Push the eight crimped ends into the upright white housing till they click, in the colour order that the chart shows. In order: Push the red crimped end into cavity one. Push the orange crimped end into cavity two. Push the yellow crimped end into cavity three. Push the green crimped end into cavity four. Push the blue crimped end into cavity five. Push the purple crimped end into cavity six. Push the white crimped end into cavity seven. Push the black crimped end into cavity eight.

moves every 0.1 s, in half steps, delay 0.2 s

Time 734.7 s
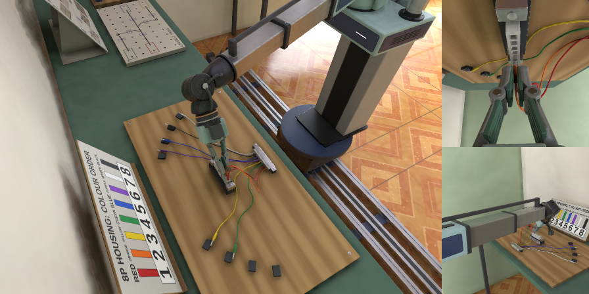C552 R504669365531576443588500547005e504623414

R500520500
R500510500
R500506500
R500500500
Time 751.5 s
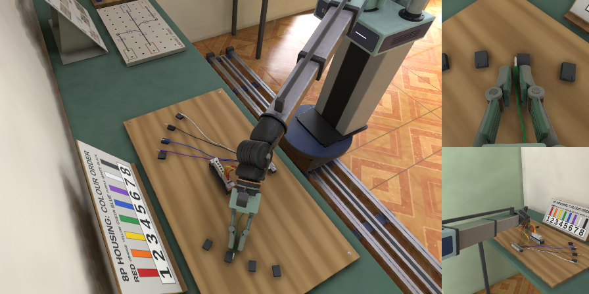C552 R511681316480558421403500524011e536643381

hold
hold
hold
hold
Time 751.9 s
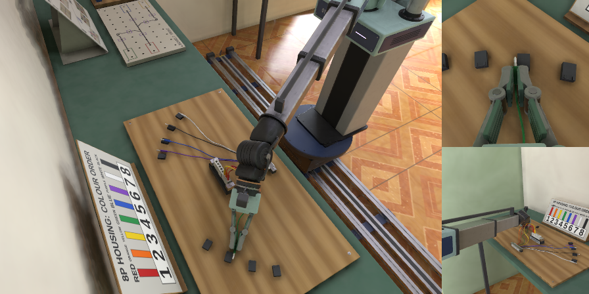C552 R512681316480558421403500524005e536643381

hold
R499490501
R499476501500502497500
R496446507498506490500
R495418514498510479500
R489398528496522460500
R482388541497532442500
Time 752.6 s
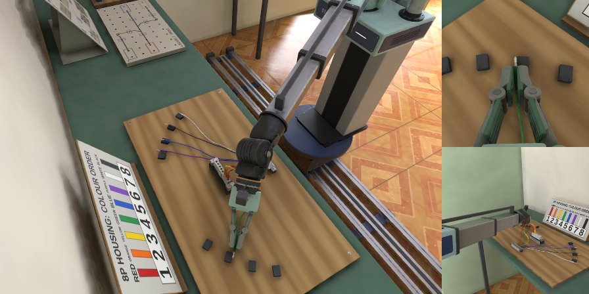C552 R511676316481559421403503526005e535636382

R478400554497544425500
R474414561498548418500
R476434566498552415500
R476446566501554415500
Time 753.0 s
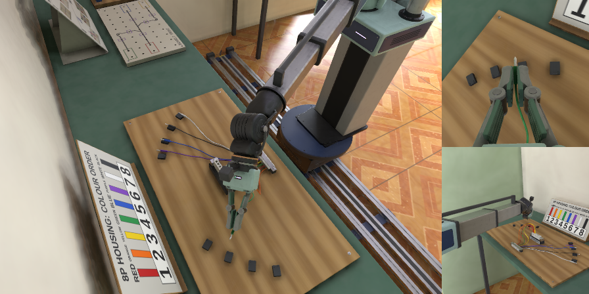C552 R508658323487563424416534543005e529618388

R477458567504556415500
R479464568508556416500
R479472571510556418500
R480478573513556418500
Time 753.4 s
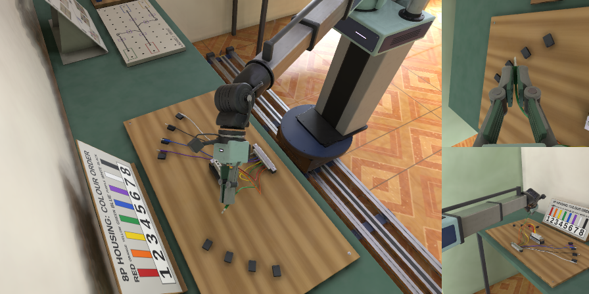C552 R504649334496569428459565564005e521608396

R480482575514558419500
R483486575517558419500
R483492578518560420500
R486498578521560420500
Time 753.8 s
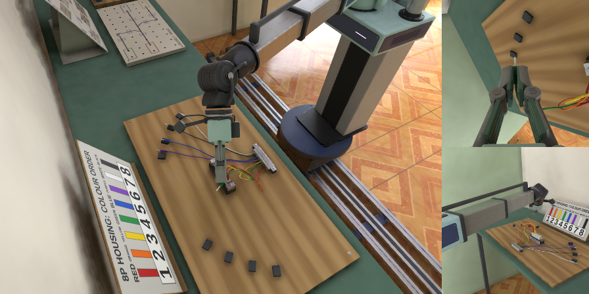C552 R500645347507574433514566574005e512603404

R487510579525560422500
R493524577527558423500
R500550569527554429500
R507572556524548437500
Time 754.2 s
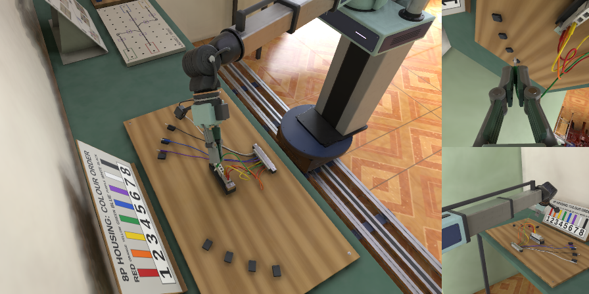C552 R498646361521577439568533565005e504603413

R513586535519536454500
R517584517514522471500
R514566503
R510542498
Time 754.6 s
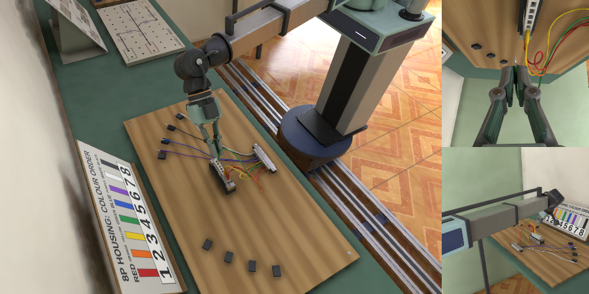C552 R499659369530576443587502549005e501614418

R504520499
hold
R500502500
hold
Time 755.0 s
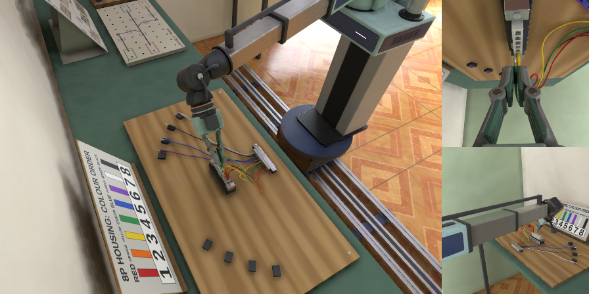C552 R500664369531576443588500548005e501619418

hold
R503502500
R504506501
R506508503
R506512503
R504514501
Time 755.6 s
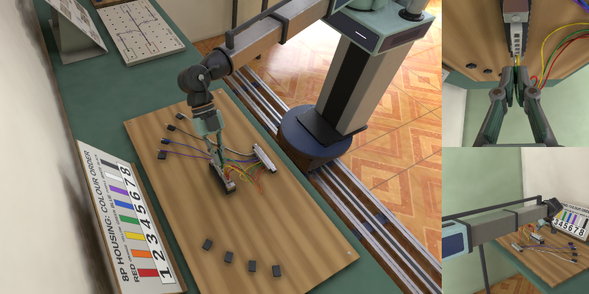C552 R501665369531576443588500548005e502619418

R503514500
R500514500
R500514500
R500518500
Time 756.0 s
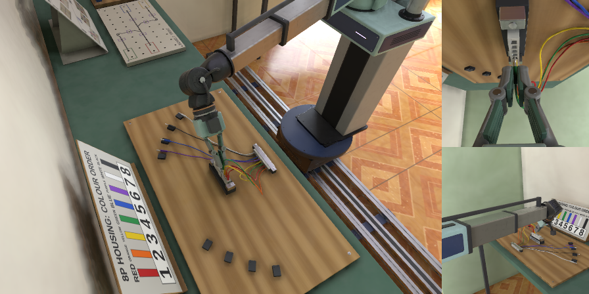C552 R501667369531576443588500548005e502621418

R500520500
R500520500
R500520500
R500522500503500500500
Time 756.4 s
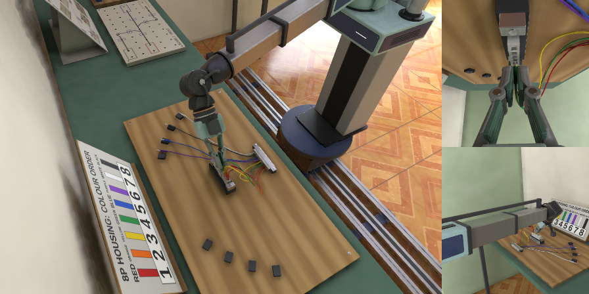C552 R502669369531576443588500548005e502623418

hold
hold
R500506500
R500500500
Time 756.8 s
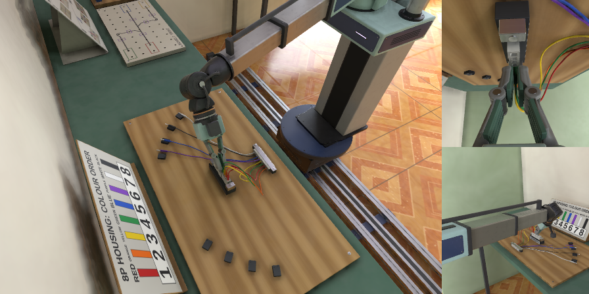C552 R501670369531576442588500547005e502624418

R500496500
hold
hold
hold
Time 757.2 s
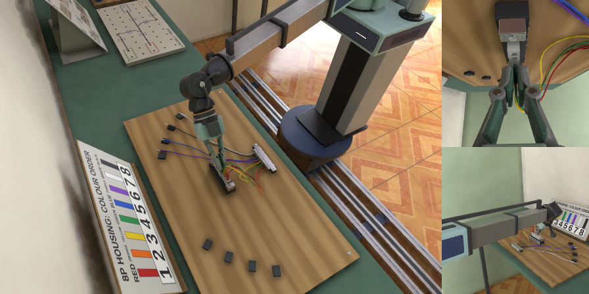C552 R501670369531577444588500548005e502624418

hold
hold
R500496500500500500510
R500496500500500500505
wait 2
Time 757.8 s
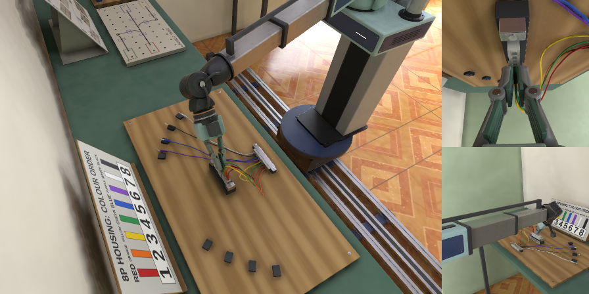C552 R502669369531577444588500548016e502623418

hold
hold
R500498503
R496484510499500501500
R489466520493500504500
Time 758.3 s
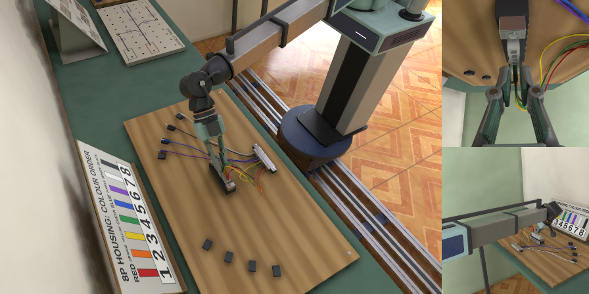C552 R501669369531577444588500548011e502623418

R478436534479498516500
R471416544465498530500
R467408549451498548500
R467412546443500562500
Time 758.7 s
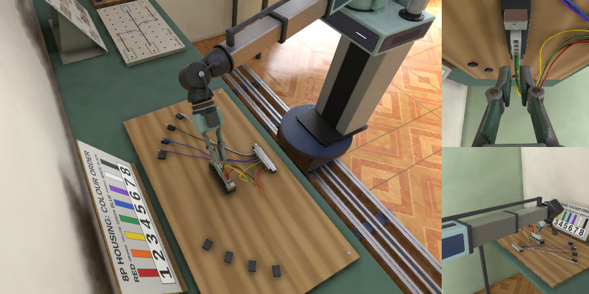C552 R498661373526573437587511548011e503617426

R468424539442504575500
R470436535446508582500
R472448532456516586500
R474458530465522586500
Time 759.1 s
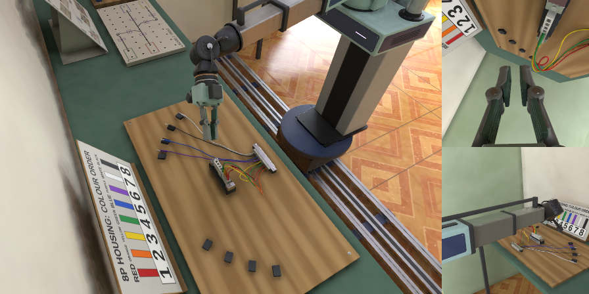C552 R493647380501553416574556536011e512615444

R475466529476528585500
R479472527487532582500
R481480526500538578500
R482484524508540572500
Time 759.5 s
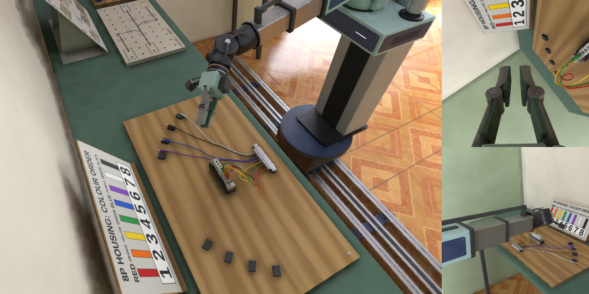C552 R489641385468530410541590516011e526621452

R485492524520544566500
R485496522527544556500
R490498516525534541500
R495500509517522525500
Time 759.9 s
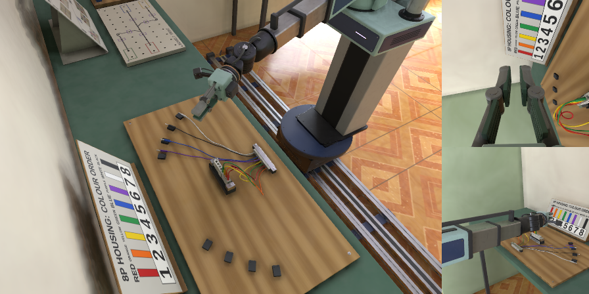C552 R486638389436517426504598519011e539624450

R496504504513514512500
R497504503511512508500
R497504503511510505500
R496502504511510505500
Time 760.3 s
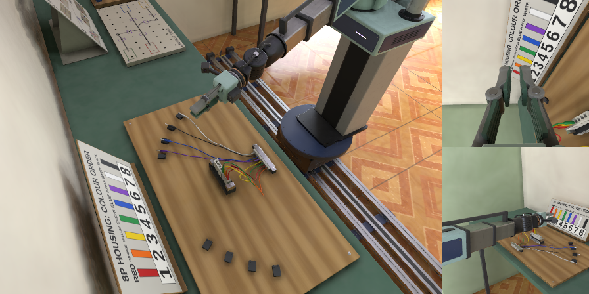C552 R485639390428516432497597526011e543626446

R497502506511510505500
R497502503513510507500
R497502503511510508500
R497502503514512508500
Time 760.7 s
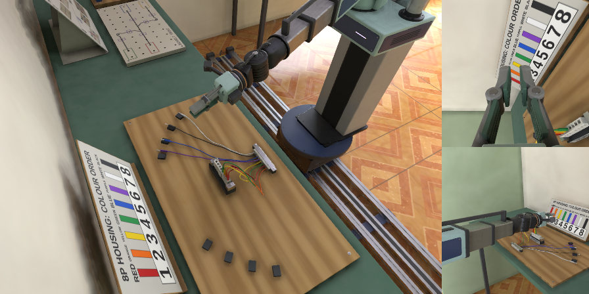C552 R484639391424517438495595532011e545625445

R493506507530522512500
R490514513547532515500
R486524514564538511500
R485532516572538503500
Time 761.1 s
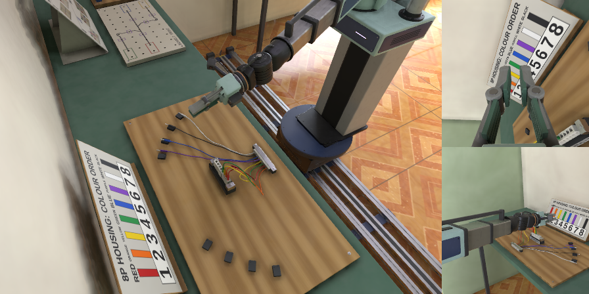C552 R483640392416520449493588547011e547625440

R480540515580534491500
R479550513583530480500
R475562512587526467500
R472576512586522460500
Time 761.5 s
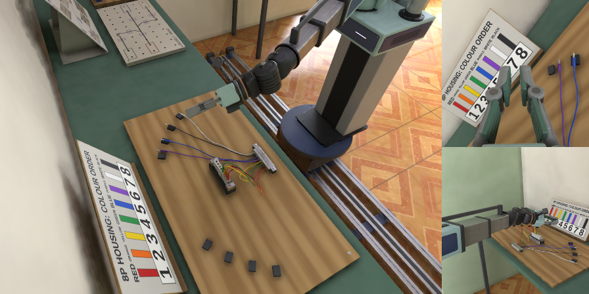C552 R480646395409536480506560580011e547622426

R466588512578516453500
R462594513567512453500
R466584512546508464500
R475564509528506477500
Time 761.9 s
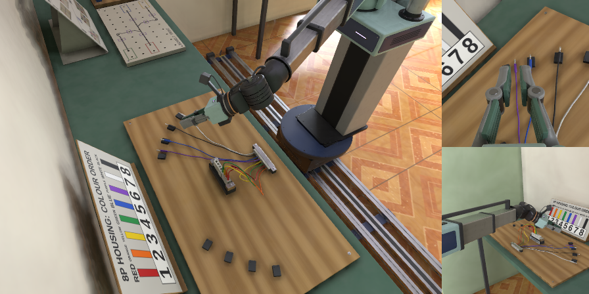C552 R475660397420559511524514596011e536623410

R486536506
hold
hold
hold
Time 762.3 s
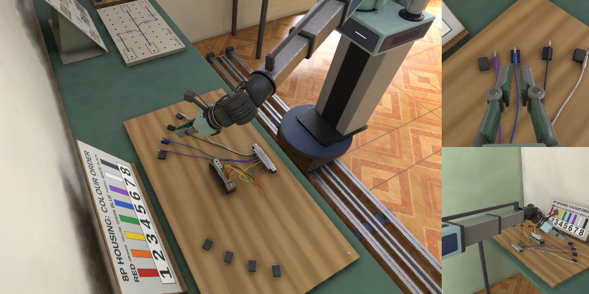C552 R471668398426564521527500596011e529628405

R497502500
R486514503
R470528508
R455544512
R447554515
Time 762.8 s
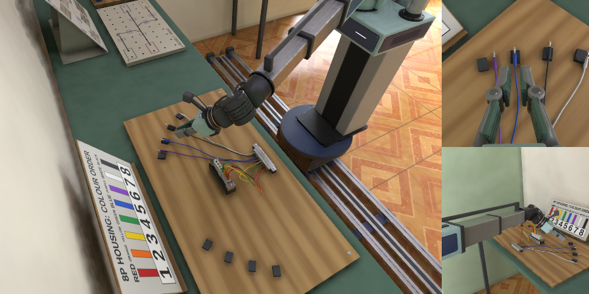C552 R469671399426564521527500596011e527630406

R455550515
R469540509500498500500
R485526505
R492518503
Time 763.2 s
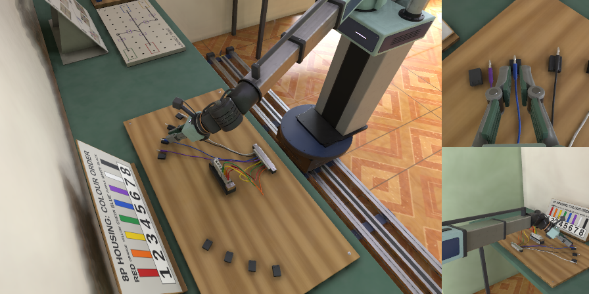C552 R462678400426564521527500596011e520637407

hold
hold
hold
R500500500500500500489
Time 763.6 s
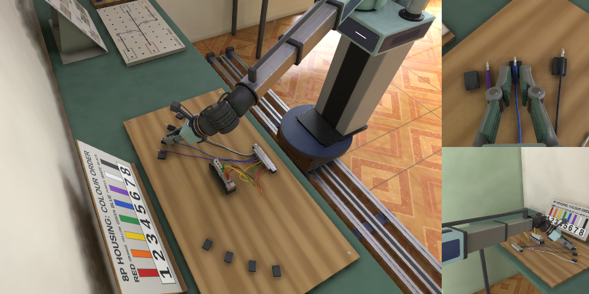C552 R461680401426564521527500596011e519639407

hold
hold
hold
hold
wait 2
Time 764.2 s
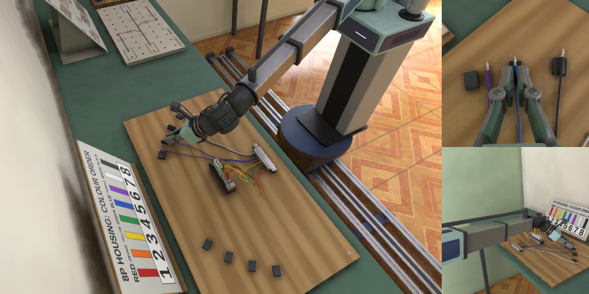C552 R461680401426564521527500596005e519639407

hold
R500490500
R501474499499502499500
R506444497493504496500
R511414491484508490500
R522390483469514481500
R532380473451522467500
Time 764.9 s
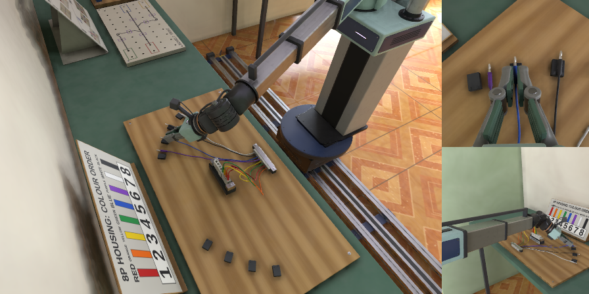C552 R461675400427566520528502596005e519631407

R545392462438530455500
R554408452430534443500
R563432446428534436500
R564446442427534432500
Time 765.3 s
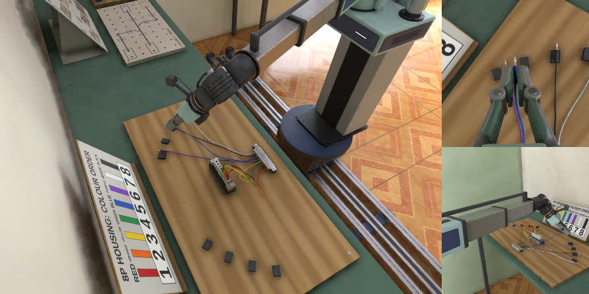C552 R468655395447585506546523586005e515606410

R568462441431532428500
R571472435433530422500
R578488431438526418500
R582506426442522416500
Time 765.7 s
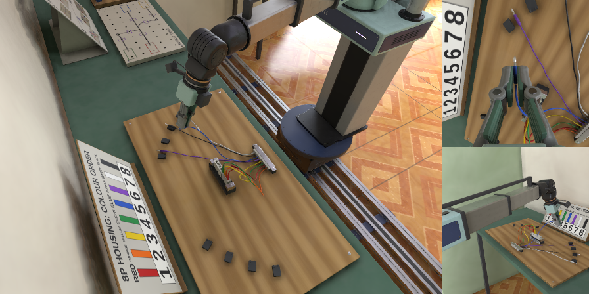C552 R480647386483596476571529564005e507594416

R582538432450516422500
R578566439460512431500
R561586456474508450500
R543588472485504469500
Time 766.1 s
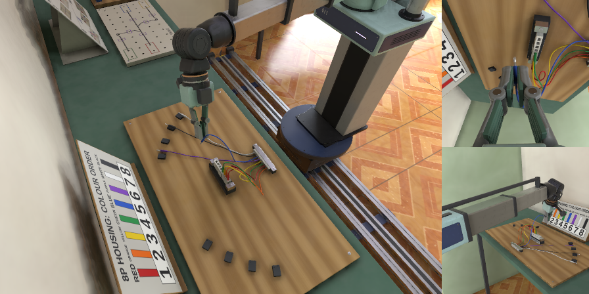C552 R492649375517586452585512551005e500603420

R524570487493502485500
R513546496
hold
R503508500
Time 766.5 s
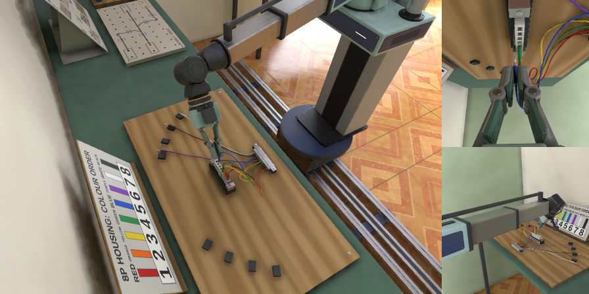C552 R499662371531577444588500548005e500618419

hold
hold
R501504501
R503506503
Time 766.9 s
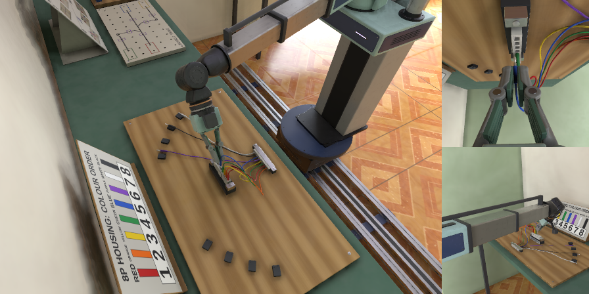C552 R500664371531577444588500548005e501618419

R506510503
R506512503
R504514501
R501516501
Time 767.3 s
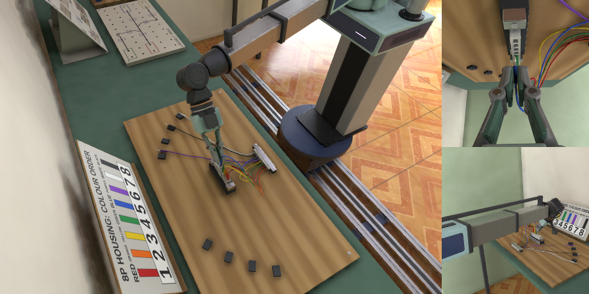C552 R500665371531577444588500548005e501620420

R500516500
R500516500
R500518500
R500520500
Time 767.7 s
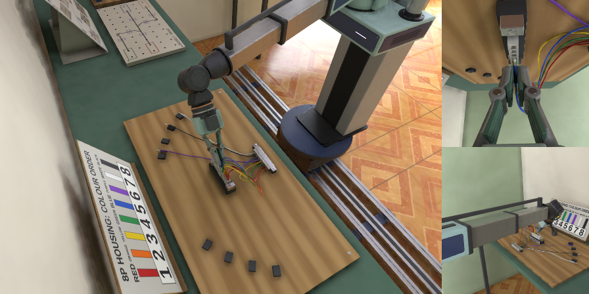C552 R500667371531576443588500548005e501622420

R500518500
R500522500
R500522500
R499520499
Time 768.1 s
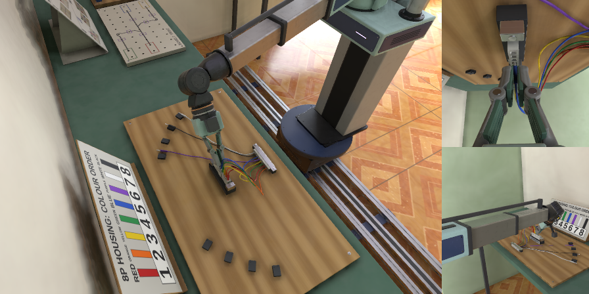C552 R500669371531576443588500547005e501623420

R500510500
R500506500
R500502500
R501498499
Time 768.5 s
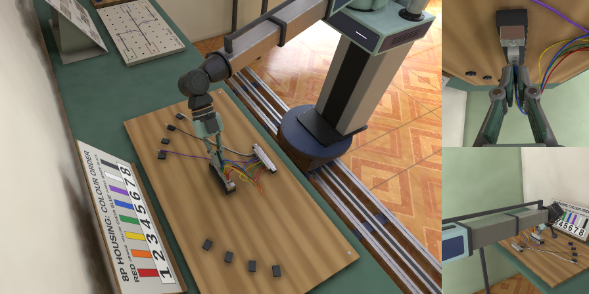C552 R500670371531576443588500547005e501624420

hold
hold
R500498500
hold
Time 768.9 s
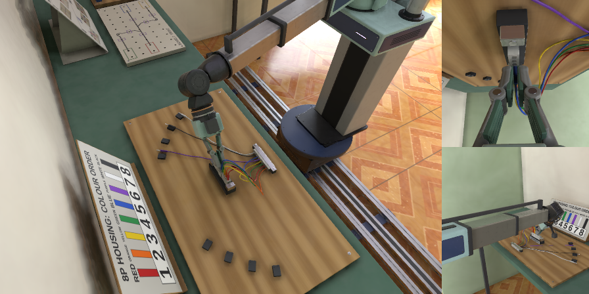C552 R500670371531577444588500548005e501624420

hold
R500498500500500500510
R500498500499500501505
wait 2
R497496503
